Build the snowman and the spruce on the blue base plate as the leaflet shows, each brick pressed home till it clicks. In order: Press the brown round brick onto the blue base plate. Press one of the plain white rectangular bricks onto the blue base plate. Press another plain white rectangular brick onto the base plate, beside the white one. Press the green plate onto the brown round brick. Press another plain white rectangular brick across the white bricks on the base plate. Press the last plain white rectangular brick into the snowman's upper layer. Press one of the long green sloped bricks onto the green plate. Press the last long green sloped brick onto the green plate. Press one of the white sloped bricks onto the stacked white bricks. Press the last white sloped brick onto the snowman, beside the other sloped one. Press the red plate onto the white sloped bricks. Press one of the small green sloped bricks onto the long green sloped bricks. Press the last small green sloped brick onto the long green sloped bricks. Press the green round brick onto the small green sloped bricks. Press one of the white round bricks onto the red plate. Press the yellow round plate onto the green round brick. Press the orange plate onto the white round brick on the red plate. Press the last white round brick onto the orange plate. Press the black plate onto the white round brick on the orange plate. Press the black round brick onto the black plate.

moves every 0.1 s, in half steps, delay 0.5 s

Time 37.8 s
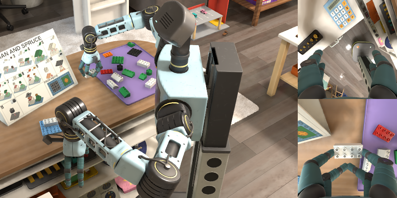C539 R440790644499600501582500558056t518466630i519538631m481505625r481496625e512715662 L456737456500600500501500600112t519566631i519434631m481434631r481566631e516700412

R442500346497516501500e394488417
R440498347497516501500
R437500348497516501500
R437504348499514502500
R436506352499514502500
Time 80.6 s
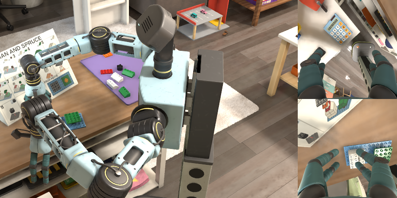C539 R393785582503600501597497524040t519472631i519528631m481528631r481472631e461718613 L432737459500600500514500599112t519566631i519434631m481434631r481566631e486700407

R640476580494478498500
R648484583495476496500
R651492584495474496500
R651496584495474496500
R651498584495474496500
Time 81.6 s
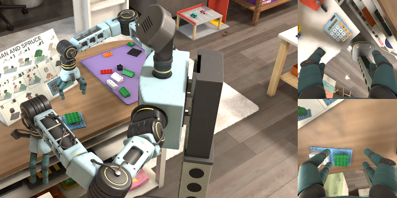C539 R432779605502600498589500546078t519453631i519547631m481547631r481453631e494714649 L432737459500600500514500599112t519566631i519434631m481434631r481566631e486700407

R652500582496474494500e684522479
R650500582498474495500e681524460
R650500582497474497500
R650500582496474494500
R650504582496474494500e651510411
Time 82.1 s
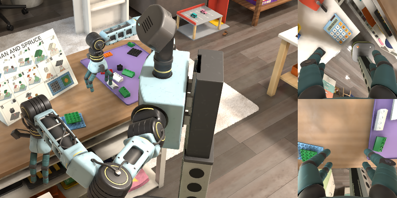C539 R464779623504600495579500561078t519453631i519547631m481547631r481453631e528717656 L432737459500600500514500599112t519566631i519434631m481434631r481566631e486700407

R650510582498476495500e631502403
R647528578498476495500e614494402
R642546576498476495500e592492408
R624562566498480495500e564484429
R603570555500484496500e537466457
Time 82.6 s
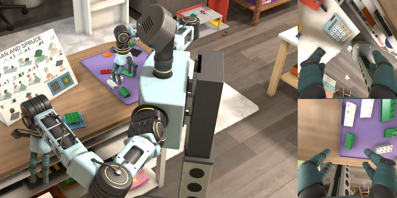C539 R490779637506600493569500573078t519453631i519547631m481547631r481453631e562721645 L432737459500600500514500599112t519566631i519434631m481434631r481566631e486700408

R575566539500488496500e517454481
R550556525e500448500
R529538514e492458508
R515524506e489468511
R506512502502498501500
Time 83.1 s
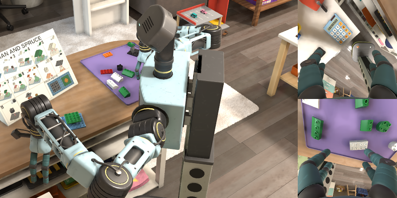C539 R516790652510599492557501582078t519453631i519547631m481547631r481453631e579719629 L432737459500600500514500599112t519566631i519434631m481434631r481566631e486700408

hold
hold
hold
hold
hold
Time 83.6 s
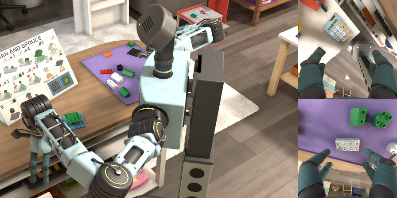C539 R521796654511599493555500584078t519453631i519547631m481547631r481453631e579711629 L432737459500600500514500599112t519566631i519434631m481434631r481566631e486700408

hold
hold
R501500498
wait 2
R497516501t500503500i500495500m500495500r500506500
R497530503t500513500i500480499m500480499r500520499
R497536503t500506500i500492500m500491500r500509500
R497532501t500499500i500502500m500503500r500497500
Ri500509500m500509500
R500512500i500507500
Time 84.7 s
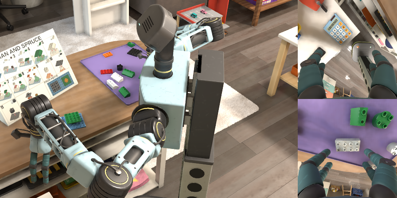C539 R521797654511599493554500584077t519453631i519546631m481546631r481454631e578711630 L432737459500600500514500599112t519566631i519434631m481434631r481566631e486700408

Ri500503500
hold
hold
Rt500511500i500489500m500488500r500512500
R499500497
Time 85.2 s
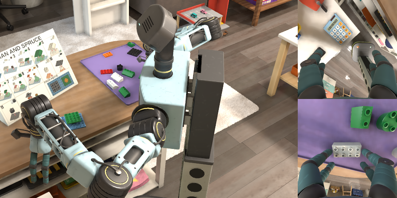C539 R520802655511599493554500584071t519456631i519543631m481543631r481457631e576712632 L432737459500600500514500599112t519566631i519434631m481434631r481566631e486700408

Rt500511500i500489500m500488500r500512500
R499494497t500499500i500501500m500488500r500512500
R500470500m500488500r500512500e506498492
R497444497m500488500r500512500e514492482
R477428482500494500500m500488500r500513500e509494489
R453426463500488500500t500513498i500482498m500485495r500515495
R417434440500478500500t500526494i500463490m500471485r500529485
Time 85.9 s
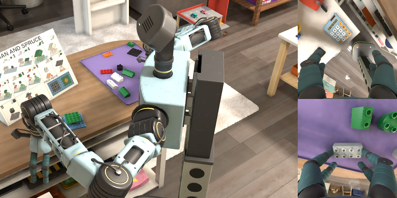C539 R520802654511599493554500584060t519463632i519539632m481531631r481469631e576712632 L432737459500600500514500599112t519566631i519434631m481434631r481566631e486700408

R390446420498472499500t500535489i500450480m500464475r500536475
R372462406498466499500t500532490m500473481r500527481e408518585
R364478399498464499500t500534489i500449478m500475483r500525483e376528596
R359488396500464500500
R357494395499464502500
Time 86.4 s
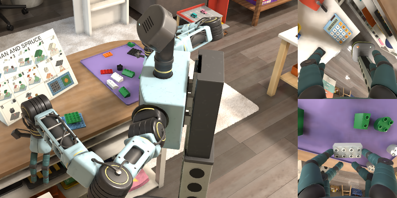C539 R515791651511599494551500586058t519464631i519539631m481513629r481487629e576711632 L432737459500600500514500599112t519566631i519434631m481434631r481566631e486700408

R358496394499464502500
R358498394499464502500
R359498392499464502500
R359500392499464502500
R357500391499464502500e297512477
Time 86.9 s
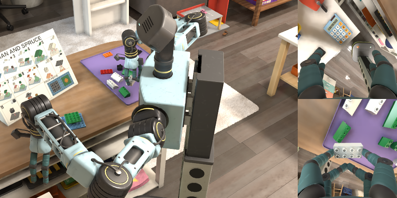C539 R490786634513599497531499595056t519466630i519538631m481505625r481495625e553715650 L432737459500600500514500599112t519566631i519434631m481434631r481566631e486700408

R357498391499464502500
R357498391498462504500
R359498392498462504500
R358502394498462504500
R360506394498464504500
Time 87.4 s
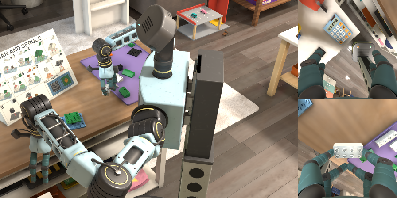C539 R462785614514599500507499600056t519466630i519538631m481505626r481495625e514719655 L432737459500600500514500599112t519566631i519434631m481434631r481566631e486700408

R371510403498468504500
R388514415498472504500
R413516434498476504500
R437518452498482504500
R462516471
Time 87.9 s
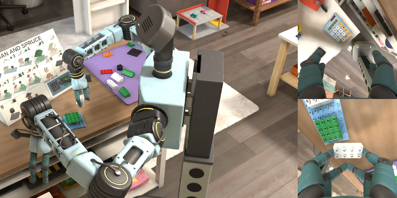C539 R432786592514599503480500598056t519466630i519538631m481505626r481495625e481721640 L432737459500600500514500599112t519566631i519434631m481434631r481566631e486700407

R482512486
R493508497
R499506502
hold
R502504501
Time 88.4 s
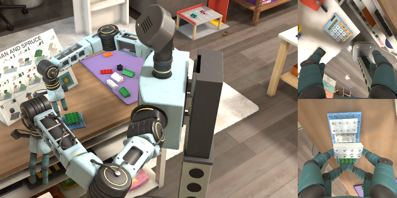C539 R415789579513599504465501594056t519466630i519538631m481505626r481495625e467723624 L432738459500600500514500599112t519566631i519434631m481434631r481566631e486700407

R502502501
hold
hold
hold
hold
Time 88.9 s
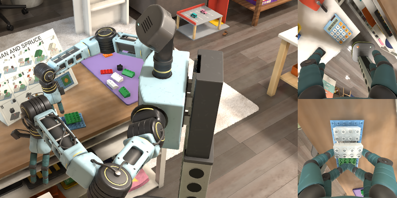C539 R414790578512599504465500594056t519466630i519538631m481505626r481495625e466724623 L432738459500600500514500599112t519566631i519434631m481434631r481566631e486700407

hold
R503498503
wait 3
R504510500501500503500
R508518497502498505500
R508524497502498505500
R503522497
R500518500501500503500
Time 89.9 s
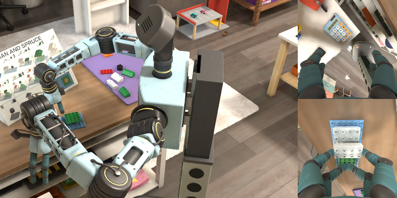C539 R414790578512599504465500594056t519466630i519538631m481505626r481495625e467724623 L432738459500600500514500599112t519566631i519434631m481434631r481566631e486700407

R500514500
hold
R502506501
hold
hold
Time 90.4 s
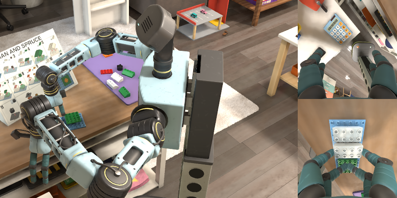C539 R414794578510599506464498593056t519466630i519538631m481505626r481495625e467725623 L432738459500600500514500599112t519566631i519434631m481434631r481566631e486700407

hold
hold
hold
R500500500
hold
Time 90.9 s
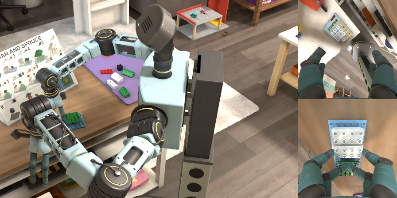C539 R414796578510599506464498593056t519466630i519538631m481505626r481495625e467726623 L432738459500600500514500599112t519566631i519434631m481434631r481566631e486700407

R500502500
R502504501
R502506501
R502512501
R502518501
R502524501
R502530501
hold
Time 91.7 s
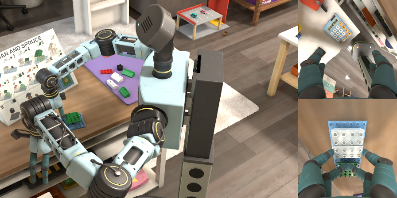C539 R414796578510599506464498593056t519466630i519538631m481505626r481495625e466726622 L432738459500600500514500599112t519566631i519434631m481434631r481566631e486700407

hold
R503512503
R503504503
R503502503
hold
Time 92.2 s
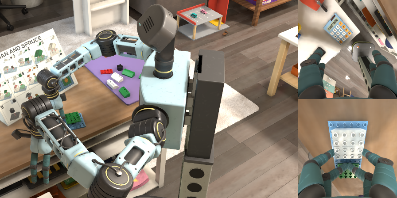C539 R414798577508600506464498593056t519467630i519539631m481505626r481495625e466727622 L432737458500600500514500599112t519566631i519434631m481434631r481566631e486700408

hold
hold
R502500501500500500500
hold
hold
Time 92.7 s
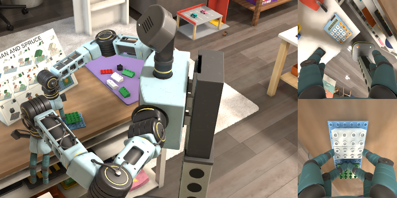C539 R414797577509599506464498593056t519467630i519539631m481505626r481495625e467727622 L432738459500600500514500599112t519566631i519434631m481434631r481566631e486700408

hold
R502498501
hold
Rm500476483r500524483
Rm500477483r500523483
Rt500531490i500450480m500478483r500522483
Rt500515497i500474495m500490493r500509493
Rt500499500i500501500m500504500r500496500
Rt500498500i500502500m500506501r500494501
Rt500496500i500504500m500508501r500493501
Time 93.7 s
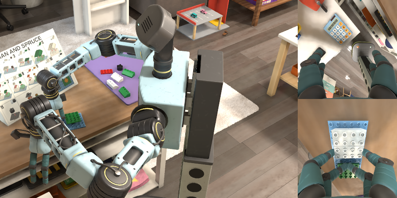C539 R414797577509599506464498593057t519466630i519540631m481505625r481494625e467727622 L432737459500600500514500599112t519566631i519434631m481434631r481566631e486700407

Rt500489501i500511500m500522504r500478504
Rt500484501i500515500m500532505r500468505
Rt500491501i500509500m500529504r500471504
Rt500501500i500500499m500520502r500480502
Ri500493500
Ri500491500
hold
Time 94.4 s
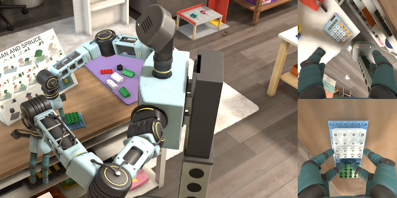C539 R414797577509599506464498593078t519455631i519550631m481524629r481475629e467727622 L432737459500600500514500599112t519566631i519434631m481434631r481566631e486700407

hold
hold
R503476503t500497500i500502500m500503500r500497500
R506452507501500498500
R527440524501498498500
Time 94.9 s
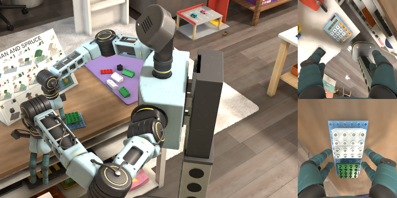C539 R414797577509599506464498593073t519456631i519545631m481544631r481456631e467727622 L432738459500600500514500599112t519566631i519434631m481434631r481566631e486700407

R551442545
R582452569498494499500
R606462589499492497500
R621474600499492497500
R628484605500492496500
R631492606500492496500
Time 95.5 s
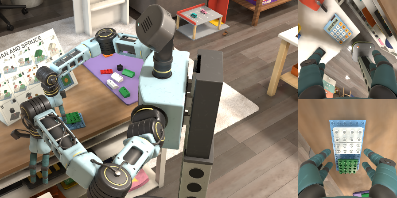C539 R415791579509599506464498593077t519453631i519547631m481546631r481453631e469723627 L432738459500600500514500599112t519566631i519434631m481434631r481566631e486700407

R631496608500492496500
R631500608500492496500
R631500608500492496500
R633502607500492496500
R631504606500490496500
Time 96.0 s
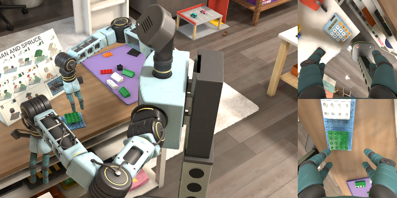C539 R435785596509599506459498591077t519453631i519547631m481547631r481453631e489720646 L432737459500600500514500599112t519566631i519434631m481434631r481566631e486700407

R631514606502490496500
R628526603502492496500
R615538593502492496500e643484475
R600544578e612488470
R573544558
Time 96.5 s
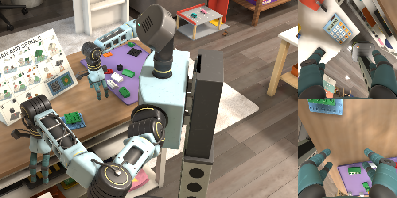C539 R463785619509599506454499589077t519453631i519547631m481547631r481453631e522718656 L432737459500600500514500599112t519566631i519434631m481434631r481566631e486700407

R551540538501496498500
R528530522
R515520511
hold
hold
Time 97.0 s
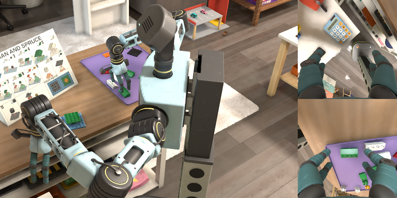C539 R482791636510599506449500586077t519453631i519547631m481547631r481453631e549715652 L432737459500600500514500599112t519566631i519434631m481434631r481566631e486700408

R503502499
hold
hold
hold
hold
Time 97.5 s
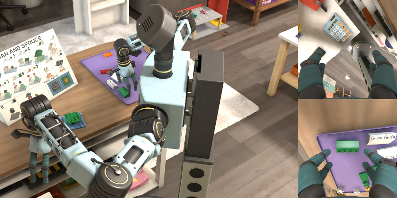C539 R487796639511599507448500586077t519453631i519547631m481547631r481453631e551714651 L432737459500600500514500599112t519566631i519434631m481434631r481566631e486700408

hold
hold
R501498498
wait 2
R502520501t500503500i500496500m500496500r500504500
R504538502500498500500t500512500i500483500m500483500r500517500
R504546502t500505500i500493500m500493500r500507500
R504538502t500499500i500502500m500502500r500499500
R504524500
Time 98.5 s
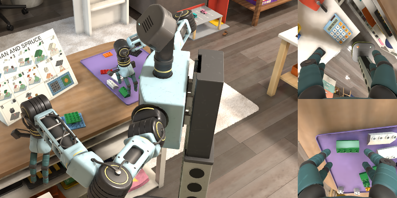C539 R487796639511599507448500586077t519453631i519547631m481547631r481453631e551714651 L432737459500600500514500599112t519566631i519434631m481434631r481566631e486700408

R503512499
hold
hold
hold
R503500499t500512500i500489500m500489500r500511500
